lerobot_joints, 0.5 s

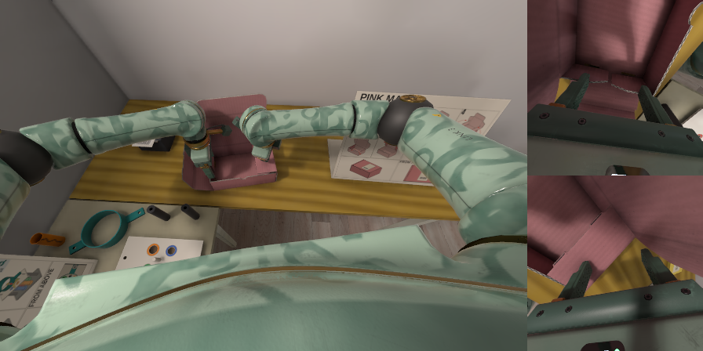R joints 73 19 -93 99 79 -111 55, 486 -80 889, 39 -19 -90, 81 -41 43, 80. L joints 77 29 -96 91 101 -90 3, 466 128 857, -2 0 -100, -100 -3 2, 79. Torso joints 361. Base. Head -8 62. Camera 121 -10 1378, 47 -7 -88, -14 -99 0
{"right_j1.pos": 73.4, "right_j2.pos": 19.3, "right_j3.pos": -93.1, "right_j4.pos": 98.6, "right_j5.pos": 79.2, "right_j6.pos": -111.0, "right_j7.pos": 55.2, "right_grip.pos": 72, "left_j1.pos": 77.4, "left_j2.pos": 29.2, "left_j3.pos": -96.4, "left_j4.pos": 91.1, "left_j5.pos": 100.6, "left_j6.pos": -89.9, "left_j7.pos": 3.0, "left_grip.pos": 72, "t1.pos": 360.5, "forward.pos": 0.0, "left.pos": 0.0, "turn_left.pos": 0.0, "pan.pos": -8.1, "tilt.pos": 61.9}

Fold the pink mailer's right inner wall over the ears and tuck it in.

{"right_j1.pos": 71.6, "right_j2.pos": 16.3, "right_j3.pos": -93.9, "right_j4.pos": 94.3, "right_j5.pos": 77.6, "right_j6.pos": -110.3, "right_j7.pos": 57.2, "right_grip.pos": 73, "left_j1.pos": 76.5, "left_j2.pos": 29.1, "left_j3.pos": -96.6, "left_j4.pos": 90.5, "left_j5.pos": 99.2, "left_j6.pos": -89.1, "left_j7.pos": 2.4, "left_grip.pos": 72, "t1.pos": 360.0, "forward.pos": 0.0, "left.pos": 0.1, "turn_left.pos": 0.0, "pan.pos": -8.1, "tilt.pos": 61.9}
